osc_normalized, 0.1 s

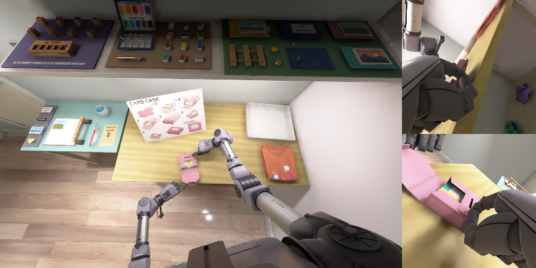R 434 -70 19, 1 26 -96, 4 96 26, 0, tips 33 78 94, 26 110 121, 5 40 64, -11 38 58, -27 36 55. L 259 124 -7, 40 -37 -84, -16 87 -46, 0, tips 33 -78 95, 26 -110 121, 5 -40 64, -11 -38 58, -27 -36 55. Base. Camera 215 -14 927, 36 -9 -93, -24 -97 0

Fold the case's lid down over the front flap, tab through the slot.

[0.000, 0.000, 0.000, 0.000, 0.000, 0.000, 1.00, 0.000, 0.000, 0.000, 0.000, 0.000, 0.000, 0.000, 0.000, 0.000, 0.000, 0.000, 0.000, 0.000, 0.000, 0.000, 0.062, -0.002, 0.089, 0.000, 0.000, 0.000, 1.00, 0.000, 0.000, 0.000, 0.000, 0.000, 0.000, 0.000, 0.000, 0.000, 0.000, 0.000, 0.000, 0.000, 0.000, 0.000, 0.000, 0.000, 0.000]
